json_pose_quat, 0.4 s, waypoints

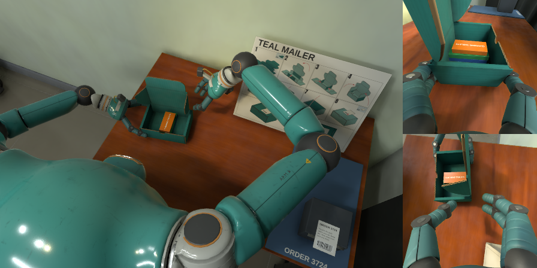R 513 -51 891, -8 56 -83, 99 14 0, 47, tips 0 -33 145, 12 31 146, -12 31 147. L 434 123 783, 14 -90 -41, -99 -15 0, 111, tips 0 65 146, 12 -62 147, -12 -63 147. Base. Camera 22 -250 1644, 43 17 -89, 34 -94 -1
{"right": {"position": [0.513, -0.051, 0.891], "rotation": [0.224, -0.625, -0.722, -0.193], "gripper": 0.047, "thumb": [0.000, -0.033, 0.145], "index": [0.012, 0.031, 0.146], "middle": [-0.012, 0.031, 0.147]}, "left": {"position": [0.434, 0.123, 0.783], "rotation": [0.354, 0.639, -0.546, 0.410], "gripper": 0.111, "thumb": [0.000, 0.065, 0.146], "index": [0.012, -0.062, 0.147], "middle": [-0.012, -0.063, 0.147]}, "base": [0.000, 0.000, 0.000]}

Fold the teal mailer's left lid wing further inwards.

{"right": {"position": [0.467, -0.041, 0.934], "rotation": [0.197, -0.632, -0.730, -0.168], "gripper": 0.045, "thumb": [0.000, -0.031, 0.146], "index": [0.012, 0.030, 0.146]}, "left": {"position": [0.433, 0.123, 0.779], "rotation": [0.356, 0.641, -0.545, 0.407], "gripper": 0.096, "thumb": [0.000, 0.052, 0.149], "index": [0.012, -0.050, 0.149], "middle": [-0.012, -0.050, 0.149]}}
